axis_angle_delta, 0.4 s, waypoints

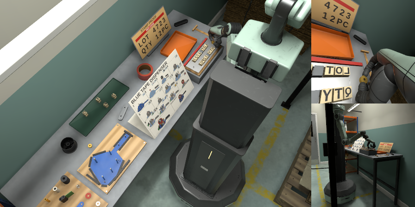R 491 351 939, -1 0 -100, 57 82 0, 7, tips 22 37 128, 25 74 130, 8 53 86, -13 49 76. Base. Camera -706 -65 2296, 40 30 -87, 57 -82 -2

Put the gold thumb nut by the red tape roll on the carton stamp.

position: 0.0 0.0 0.0; rotation: -0.32 -0.36 0.88 1.3; gripper: 1.0; thumb: 0.1 -0.2 0.0; index: 0.0 0.2 0.0; middle: 0.0 0.0 0.0; ring: 0.0 0.0 0.0
base: 0.0 0.0 0.0
